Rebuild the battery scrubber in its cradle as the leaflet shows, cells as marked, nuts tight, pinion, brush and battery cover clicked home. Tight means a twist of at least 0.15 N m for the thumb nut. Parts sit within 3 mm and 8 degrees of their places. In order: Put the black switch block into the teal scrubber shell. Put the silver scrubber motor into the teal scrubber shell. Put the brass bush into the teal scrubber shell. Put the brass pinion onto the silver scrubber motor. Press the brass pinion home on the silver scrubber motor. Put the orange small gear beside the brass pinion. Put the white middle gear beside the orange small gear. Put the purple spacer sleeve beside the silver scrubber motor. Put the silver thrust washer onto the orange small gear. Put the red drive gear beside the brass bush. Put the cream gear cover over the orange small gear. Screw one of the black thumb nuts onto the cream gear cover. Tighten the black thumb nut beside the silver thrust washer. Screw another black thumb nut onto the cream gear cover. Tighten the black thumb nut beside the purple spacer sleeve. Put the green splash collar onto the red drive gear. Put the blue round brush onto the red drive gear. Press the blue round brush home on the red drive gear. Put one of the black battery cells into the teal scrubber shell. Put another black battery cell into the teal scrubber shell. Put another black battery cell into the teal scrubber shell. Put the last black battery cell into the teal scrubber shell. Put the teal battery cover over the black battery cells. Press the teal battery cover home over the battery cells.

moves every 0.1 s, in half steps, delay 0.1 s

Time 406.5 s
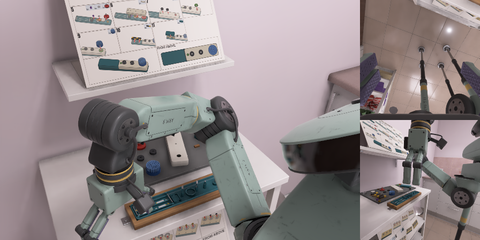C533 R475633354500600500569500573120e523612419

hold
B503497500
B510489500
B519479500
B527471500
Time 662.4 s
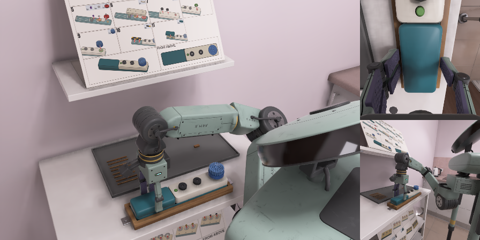C533 R485673414500600500545500411064e565636448

R500480500
R500492500
hold
hold
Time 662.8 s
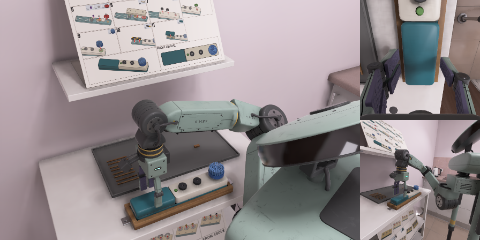C533 R485669414500600500545500411064e565634447

R500500500500500500460
hold
hold
hold
hold
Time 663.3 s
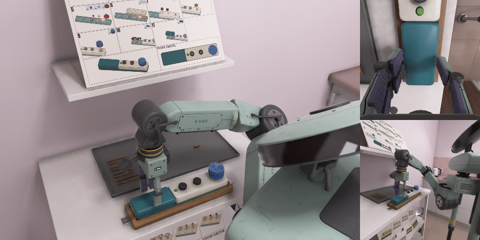C533 R485669414500600500545500411049e565634447

hold
hold
hold
R500504500
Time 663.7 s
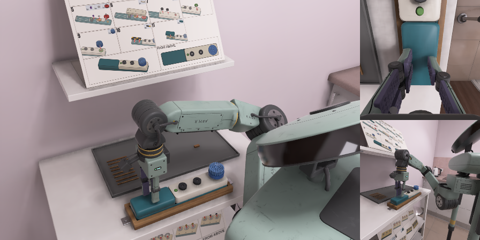C533 R485669414500600500545500411024e565634447

R498506499
R498510499
R498510499
R500508500
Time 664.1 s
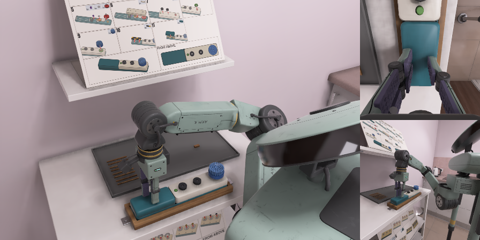C533 R485670414500600500545500411024e565634447

R500504500
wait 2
R500512500
R500520500
R500526500
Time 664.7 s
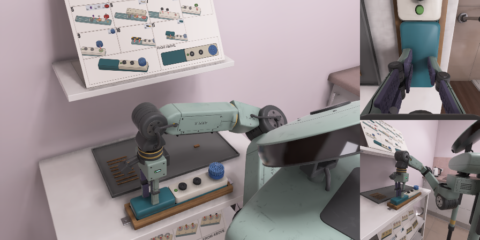C533 R485671414500600500545500411024e565635447

R500532500
R500534500
R500538500
hold
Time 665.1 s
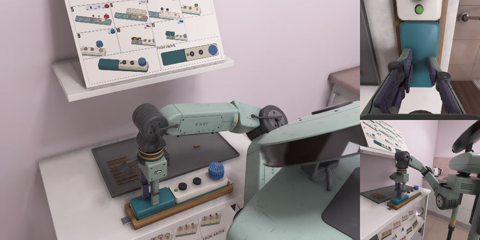C533 R485671414499600501545501411024e565635447

R497502503500500500500
hold
R499504502
R501504498
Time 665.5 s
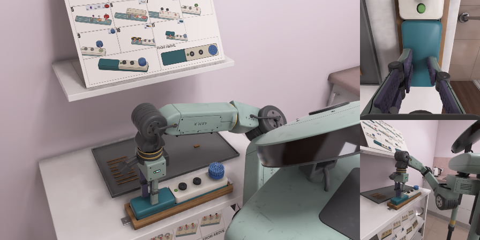C533 R484671414499600501545501411024e565635447

hold
R501502498498500499500
R504498498
R504496498498500496500
R503500500
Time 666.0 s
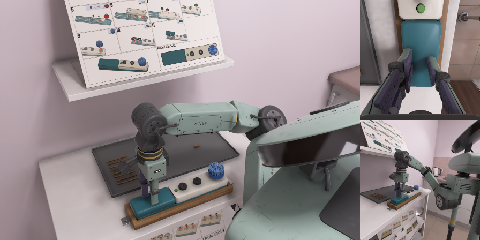C533 R484671414499600500545501411024e565635447

R500504500
R500506500
hold
hold
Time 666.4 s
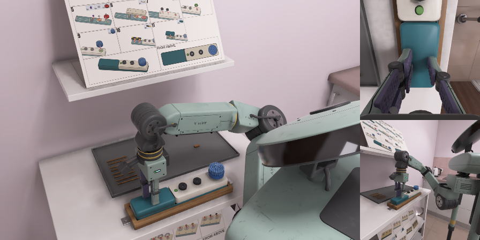C533 R485671414501600500545500411024e564635447

R500492500500500500540
R501480498500500500540
R505456497500500500540
R511436496500500500540
R515428495500500500540
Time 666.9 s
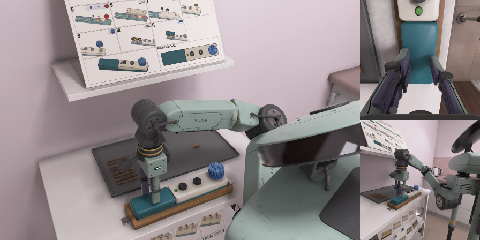C533 R485666413500600500545500411035e564633446

R514436493500500500540
R508460497500500500538
hold
hold
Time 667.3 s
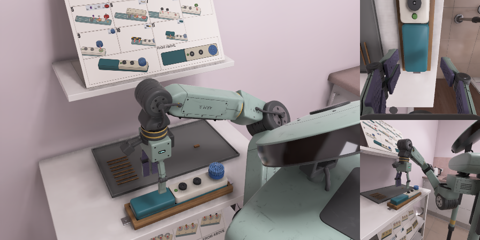C533 R488654412500600500545500411070e565628444

hold
hold
hold
hold
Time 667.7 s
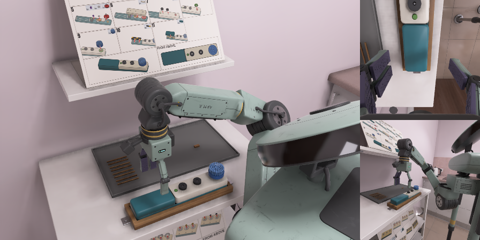C533 R488654412500600500545500411090e565628444

hold
hold
hold
hold
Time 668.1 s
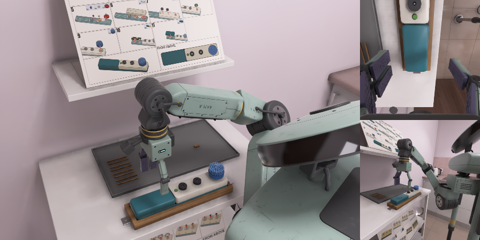C533 R488654412500600500545500411090e565628444

hold
hold
hold
hold
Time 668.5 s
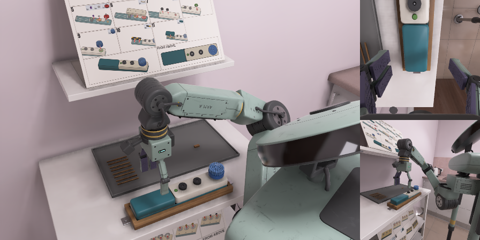C533 R488654412500600500545500411090e565628444

done
